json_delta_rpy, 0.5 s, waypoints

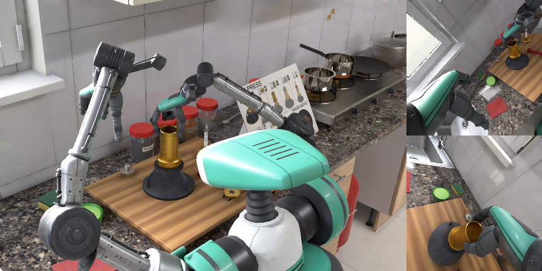R 572 -157 242, -1 0 -100, 85 53 -1, 50, tips 16 14 124, 24 78 125, 7 79 125, -9 40 61, -21 40 55. L 401 182 444, 0 -1 -100, -96 29 -1, 96, tips 15 12 123, 21 -106 124, 4 -106 125, -13 -107 122, -28 -104 102. Base. Camera -456 780 972, 61 -64 -47, -71 -70 4

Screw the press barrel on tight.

{"right": {"position": {"x": 1.6, "y": 0.1, "z": 1.5}, "rotation": {"roll": 0.3, "pitch": -0.4, "yaw": -49.6}, "grip": 0.36, "thumb": {"thumb_x": 0.3, "thumb_y": 15.0, "thumb_z": -1.6}, "index": {"index_x": -1.1, "index_y": -8.6, "index_z": -1.1}, "middle": {"middle_x": -0.4, "middle_y": -9.5, "middle_z": -2.0}, "ring": {"ring_x": -0.9, "ring_y": 0.8, "ring_z": -4.3}, "little": {"little_x": -0.3, "little_y": 0.9, "little_z": -3.8}}, "left": {"position": {"x": 0.4, "y": -0.3, "z": 0.1}, "rotation": {"roll": 0.1, "pitch": 0.0, "yaw": 0.1}}, "base": {"forward": 0.2, "left": 0.0, "turn_left": 0.0}}
